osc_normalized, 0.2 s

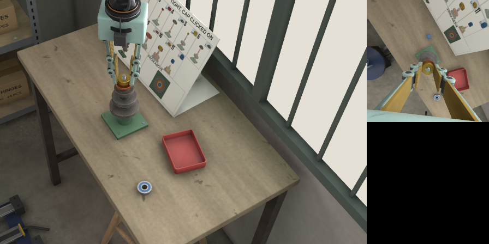R 833 -259 213, 0 0 -100, 80 -60 0, 34. Camera 309 -1225 1379, 39 49 -78, 84 -54 7

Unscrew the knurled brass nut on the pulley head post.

[0.000, 0.000, 0.000, -0.003, -0.002, 0.483, 1.00]
